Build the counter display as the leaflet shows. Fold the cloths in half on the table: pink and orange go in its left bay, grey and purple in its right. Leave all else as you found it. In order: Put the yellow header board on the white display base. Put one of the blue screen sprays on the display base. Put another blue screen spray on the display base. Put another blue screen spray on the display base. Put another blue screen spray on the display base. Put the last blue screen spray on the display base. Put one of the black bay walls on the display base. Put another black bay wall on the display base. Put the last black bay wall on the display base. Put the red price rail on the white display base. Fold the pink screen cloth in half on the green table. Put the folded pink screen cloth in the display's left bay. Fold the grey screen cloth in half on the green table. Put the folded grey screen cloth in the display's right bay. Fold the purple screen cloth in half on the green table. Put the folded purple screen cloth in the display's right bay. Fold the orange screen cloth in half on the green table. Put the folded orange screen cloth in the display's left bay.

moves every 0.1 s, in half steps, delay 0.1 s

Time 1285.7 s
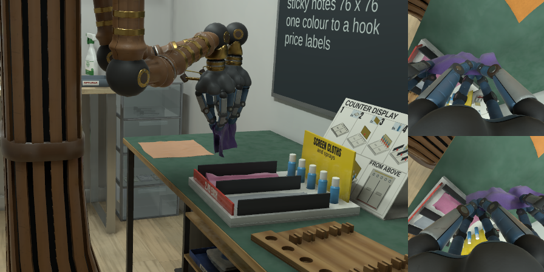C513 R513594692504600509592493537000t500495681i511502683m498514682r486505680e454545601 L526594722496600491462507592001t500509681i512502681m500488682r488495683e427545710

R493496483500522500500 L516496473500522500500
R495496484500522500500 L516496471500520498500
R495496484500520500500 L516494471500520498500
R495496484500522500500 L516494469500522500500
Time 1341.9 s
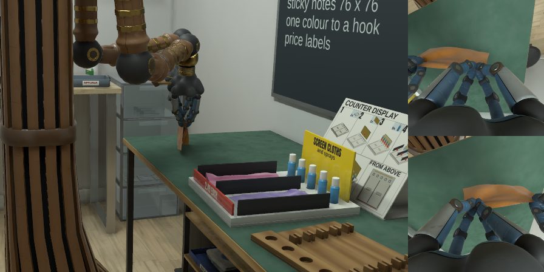C513 R486605755498599516562489577006t500489681i508500683m497515682r487503682e453544646 L481604798501599484421511561001t500510679i512502681m500489681r488497680e398546745

Le507500492
hold
Li482498489
L500498496502502500500e506500494
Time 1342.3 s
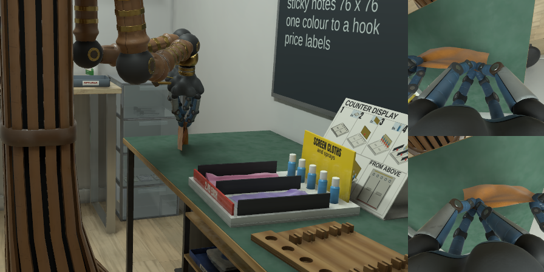C513 R486605755498599516562489577006t500489681i508500683m497515682r487503682e453544646 L481604798502599485421511561001t500510679i512502681m500489681r488497680e399546744

Le509500493
hold
hold
Le508500495
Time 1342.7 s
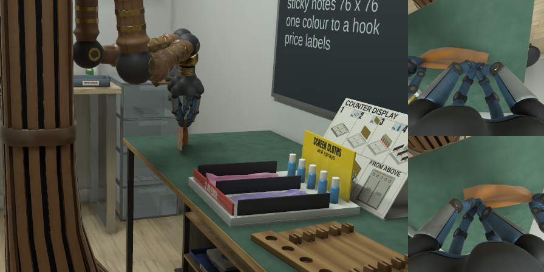C513 R486605755498599516562489577006t500489681i508500683m497515682r487503682e453544646 L481604798501599485422510561001t500510679i512502681m500489681r488497680e400546743

R498498496500502498500 L502496498500502500500
R499494490498510498500 L513494493500510500500
R497492486498516500500 L523490488500518500500
R495490486500520500500 L527490486502520500500
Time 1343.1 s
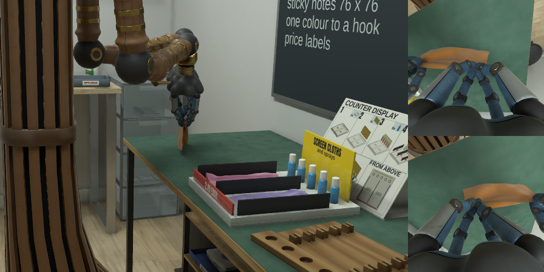C513 R486604754499599515566489574006t500489681i508500683m497515681r487503682e453544645 L483603798501599485425510565001t500510679i512502681m500489681r488497680e401546743

R495492486500520500500 L527492486502520500500
R493494485500520500500 L525492486500520498500
R495494488500520500500 L525492486500520498500
R495494488498520500500 L525494486500518500500
